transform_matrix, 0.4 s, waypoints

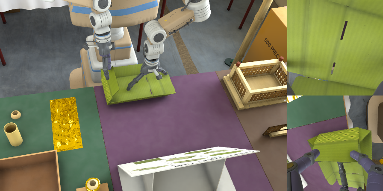R 385 -95 108, 34 8 -94, -91 28 -31, 63, tips 0 -41 146, 0 39 147. L 387 91 -5, 0 1 -100, 29 -96 -1, 126, tips 0 101 126, 0 -102 128. Base. Camera 1236 -271 1123, -55 23 -80, 25 96 11
right matrix: -0.238 -0.910 0.340 0.385 -0.957 0.280 0.079 -0.095 -0.167 -0.306 -0.937 0.108; gripper: 0.063; thumb: 0.000 -0.041 0.146; index: 0.000 0.039 0.147
left matrix: 0.956 0.294 -0.004 0.387 0.294 -0.956 0.007 0.091 -0.002 -0.007 -1.000 -0.005; gripper: 0.126; thumb: 0.000 0.101 0.126; index: 0.000 -0.102 0.128
base: 0.000 0.000 0.000

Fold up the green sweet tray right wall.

right matrix: -0.305 -0.913 0.272 0.398 -0.934 0.343 0.102 -0.068 -0.186 -0.223 -0.957 0.108; gripper: 0.064; thumb: 0.000 -0.040 0.146; index: 0.000 0.040 0.146
left matrix: 0.958 0.285 -0.003 0.388 0.285 -0.958 0.008 0.092 -0.001 -0.009 -1.000 -0.010; thumb: 0.000 0.100 0.128; index: 0.000 -0.098 0.132
